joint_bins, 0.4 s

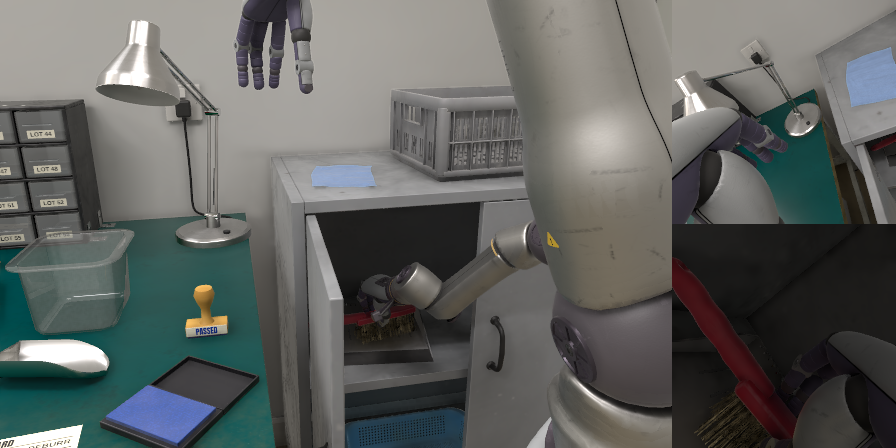R joints 1 104 38 -144 30 117, 792 -102 549, 35 -24 -90, 94 7 35, 30, tips 17 27 136, 25 74 138, 6 73 138, -14 71 133. L joints -19 9 98 -38 48 32, 517 241 1121, 0 0 -100, -100 0 0, 106, tips 17 12 136, 28 -115 137, 5 -116 138, -18 -116 134. Camera -154 553 1157, 82 -48 -31, -51 -86 -1

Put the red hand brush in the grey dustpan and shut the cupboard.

129 139 110 134 122 120 36 128 128 128 128 128 128 128 128 128 128 128 128 128 128 128 128 128 128 255 128 128 128 128 128 128 128 128 128 128 128 128
